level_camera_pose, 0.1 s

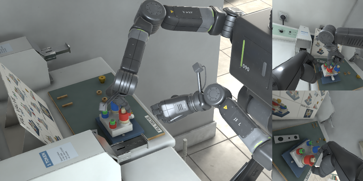R -80 1005 1284, 30 92 25, -67 2 74, 26, tips 14 18 125, 15 73 126, 6 44 66, -10 42 58, -22 40 53. L 43 927 1182, -43 57 70, 85 0 53, 6, tips 15 -31 124, 15 -63 126, 6 -43 74, -10 -40 66, -21 -39 59. Base. Camera 1141, -2 59 81, 100 3 0
R480751571530592525433502574026t500500500i500500500m500500500r500500500l500500500 L511732546457557570585500553006t500500500i500500500m500500500r500500500l500500500 B500500500

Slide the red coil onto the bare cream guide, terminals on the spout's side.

R480748571530592525433502575026t500501500i500502500m500499507r500499504l500500504 L511732546457558569585500553007i500500499
